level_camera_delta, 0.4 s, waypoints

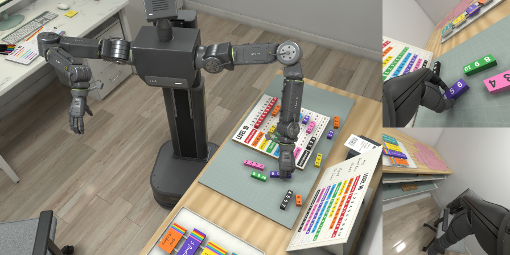R -504 1016 957, 0 100 0, -21 0 -98, 81, tips 13 -10 103, 18 89 104, 3 90 105, -11 90 102, -24 88 86. L 283 1248 828, 0 100 0, 11 0 99, 7, tips 13 -25 104, 13 -54 105, 5 -36 59, -8 -30 54, -17 -33 47. Base. Camera 2099, -6 75 66, 100 8 0

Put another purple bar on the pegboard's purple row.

R500500501500500500500t500500500 L510460520500520500493t501494498i501506498m500500500r500500500l500500500 B500500499
